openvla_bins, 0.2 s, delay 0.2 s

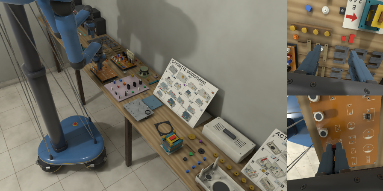R -351 -217 1766, -4 76 65, 81 -36 47, 8. L -464 -533 1941, -5 76 65, -57 -56 60, 60. Base. Camera 1068, 4 -76 -65

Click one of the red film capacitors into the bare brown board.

114 113 149 128 128 128 1 128 128 128 128 128 128 162 128 128 128
